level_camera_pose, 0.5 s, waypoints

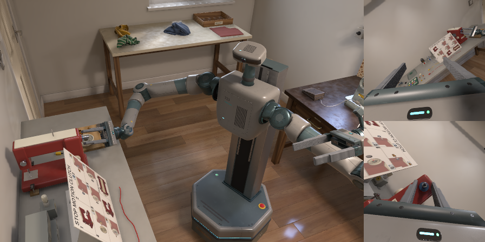R -441 943 1138, -61 -40 -68, -27 -71 65, 47. L 412 636 712, -96 22 -18, -8 40 91, 128. Base. Camera 1149, 2 59 81, 100 -3 0
R390736535439460432473429565047 L603659428404522482492540591128 B500500500

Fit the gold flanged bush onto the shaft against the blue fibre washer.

R397743548433466434469432566047
